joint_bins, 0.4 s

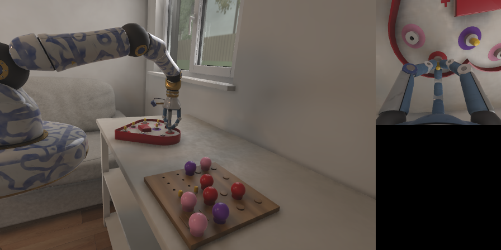R joints -12 68 44 60 -44 67 -11, 576 325 63, 0 1 -100, 45 89 1, 7, tips 0 -12 146, 9 5 147, -10 6 146. Torso joints 535. Camera 287 -603 352, 36 89 -27, 93 -36 8

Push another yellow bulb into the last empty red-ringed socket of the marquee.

128 128 128 128 128 128 128 0 128 128 128 128 128 128 128 128 128 128
